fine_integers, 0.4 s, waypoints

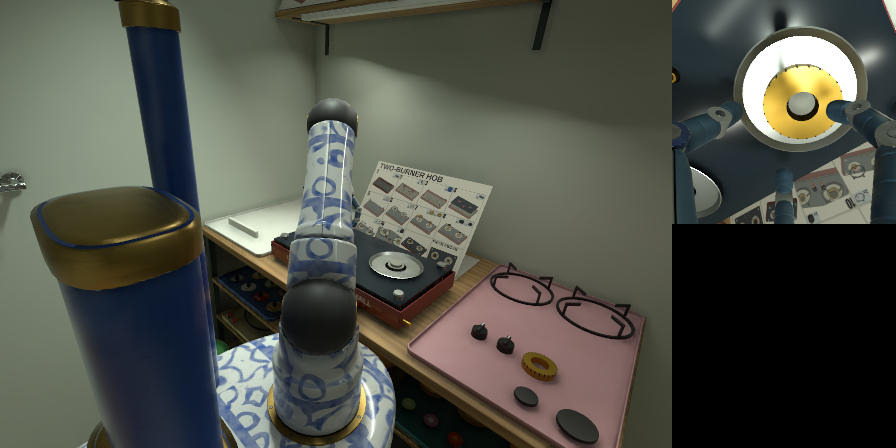R 482 374 128, 2 -1 -100, 93 36 2, 82, tips 0 -48 147, 43 25 147, -43 25 147. Base. Camera -220 -291 527, 67 64 -38, 70 -71 4
48198,37373,12813,17723,25700,104,8223,0,-4845,14659,4309,2463,14673,-4261,2470,14666,0,0,0

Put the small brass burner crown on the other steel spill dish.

47833,27645,13055,18993,24816,24,6851,0,-4296,14610,3701,2158,14624,-3650,2140,14618,-2,-6,0
